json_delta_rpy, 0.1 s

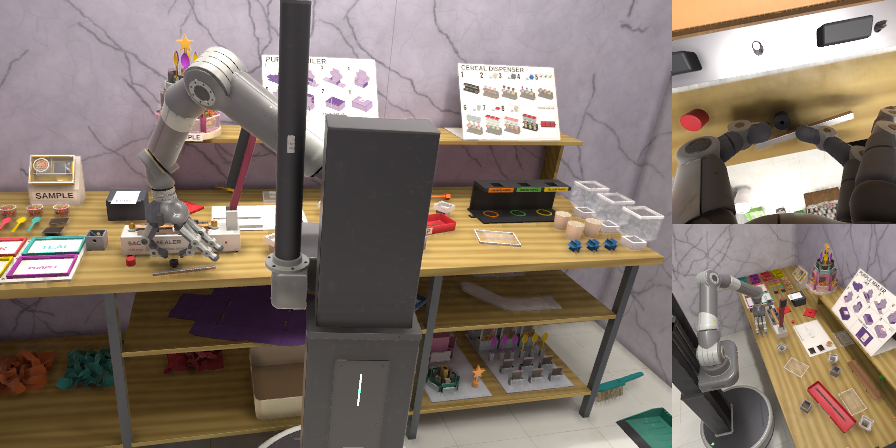R 338 478 35, 0 -8 -100, -7 -99 8, 29, tips 0 -27 158, 30 122 159, 0 25 160, -30 123 159. Base. Camera -1008 149 739, 91 -8 -40, -6 -100 7

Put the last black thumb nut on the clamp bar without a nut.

{"arm": {"position": {"x": -0.4, "y": -0.4, "z": -5.3}}}
